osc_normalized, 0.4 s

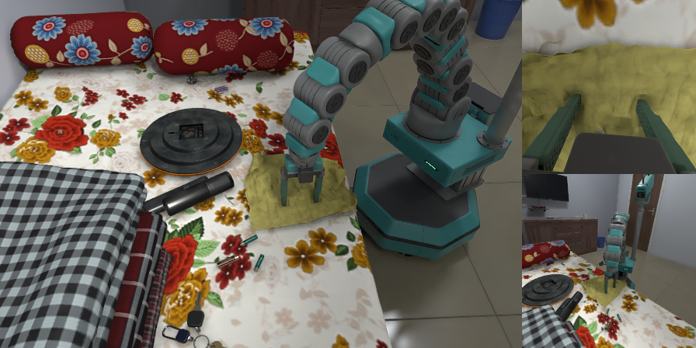R 622 96 13, 0 0 -100, 93 -37 0, 69. Camera 1035 641 771, -35 -62 -70, -87 49 -1

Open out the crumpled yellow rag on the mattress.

[-0.066, 0.002, 0.006, -0.002, -0.001, -0.304, -0.73]
